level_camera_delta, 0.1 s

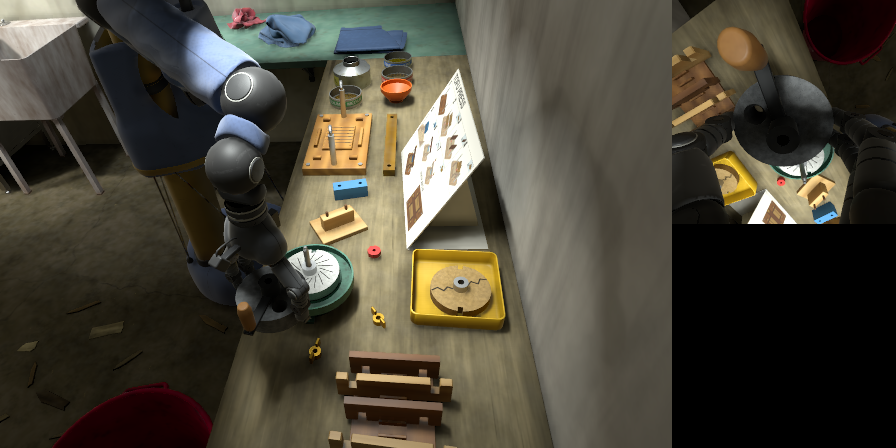R -168 608 508, 0 100 -1, -79 1 62, 115, tips 0 -71 177, 15 66 178, -15 66 178. Base. Camera 796, -6 67 74, 100 9 0

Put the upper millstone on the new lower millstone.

R515483544501496500485t500539498i500468498m500468498 B500500500
